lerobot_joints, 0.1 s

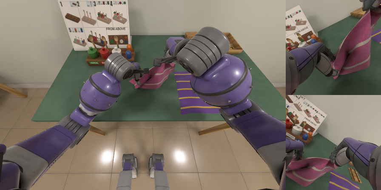R joints 66 29 -39 138 10 -105 50, 491 -103 177, 32 0 -95, 95 -1 32, 0, tips 14 45 122, 22 52 125, 4 54 124, -12 49 121. L joints 53 15 -37 117 12 -92 47, 495 19 45, 0 -21 -98, -100 1 0, 38, tips 15 -20 125, 21 -73 126, 4 -73 125, -12 -74 122. Torso joints 410. Base. Head 0 60. Camera 160 0 454, 50 0 -87, 0 -100 0
{"right_j1.pos": 65.7, "right_j2.pos": 29.2, "right_j3.pos": -39.0, "right_j4.pos": 137.6, "right_j5.pos": 9.8, "right_j6.pos": -105.5, "right_j7.pos": 49.5, "right_grip.pos": 0, "right_thumb_x.pos": 13.6, "right_thumb_y.pos": 45.3, "right_thumb_z.pos": 121.9, "right_index_x.pos": 21.9, "right_index_y.pos": 51.8, "right_index_z.pos": 124.8, "right_middle_x.pos": 3.7, "right_middle_y.pos": 53.6, "right_middle_z.pos": 123.9, "right_ring_x.pos": -12.5, "right_ring_y.pos": 49.2, "right_ring_z.pos": 121.5, "left_j1.pos": 53.2, "left_j2.pos": 15.5, "left_j3.pos": -36.8, "left_j4.pos": 117.3, "left_j5.pos": 12.1, "left_j6.pos": -91.7, "left_j7.pos": 47.5, "left_grip.pos": 40, "left_thumb_x.pos": 15.1, "left_thumb_y.pos": -19.8, "left_thumb_z.pos": 124.5, "left_index_x.pos": 21.2, "left_index_y.pos": -72.6, "left_index_z.pos": 125.6, "left_middle_x.pos": 3.9, "left_middle_y.pos": -73.3, "left_middle_z.pos": 125.0, "left_ring_x.pos": -12.3, "left_ring_y.pos": -73.5, "left_ring_z.pos": 121.8, "t1.pos": 410.4, "forward.pos": 0.0, "left.pos": 0.0, "turn_left.pos": 0.0, "pan.pos": 0.0, "tilt.pos": 60.0}

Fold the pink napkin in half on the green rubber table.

{"right_j1.pos": 65.7, "right_j2.pos": 29.2, "right_j3.pos": -39.0, "right_j4.pos": 137.6, "right_j5.pos": 9.8, "right_j6.pos": -105.5, "right_j7.pos": 49.5, "right_grip.pos": 0, "right_thumb_x.pos": 18.4, "right_thumb_y.pos": 65.8, "right_thumb_z.pos": 111.6, "right_index_x.pos": 19.5, "right_index_y.pos": 38.5, "right_index_z.pos": 117.9, "right_middle_x.pos": 4.3, "right_middle_y.pos": 47.9, "right_middle_z.pos": 121.3, "right_ring_x.pos": -12.5, "right_ring_y.pos": 49.1, "right_ring_z.pos": 121.5, "left_j1.pos": 53.2, "left_j2.pos": 15.5, "left_j3.pos": -36.9, "left_j4.pos": 117.3, "left_j5.pos": 12.1, "left_j6.pos": -91.7, "left_j7.pos": 47.5, "left_grip.pos": 31, "left_thumb_x.pos": 15.1, "left_thumb_y.pos": -23.8, "left_thumb_z.pos": 124.5, "left_index_x.pos": 21.3, "left_index_y.pos": -66.7, "left_index_z.pos": 125.6, "left_middle_x.pos": 3.9, "left_middle_y.pos": -68.3, "left_middle_z.pos": 125.0, "left_ring_x.pos": -12.3, "left_ring_y.pos": -68.6, "left_ring_z.pos": 121.8, "t1.pos": 410.5, "forward.pos": 0.0, "left.pos": -0.1, "turn_left.pos": 0.0, "pan.pos": 0.0, "tilt.pos": 60.0}
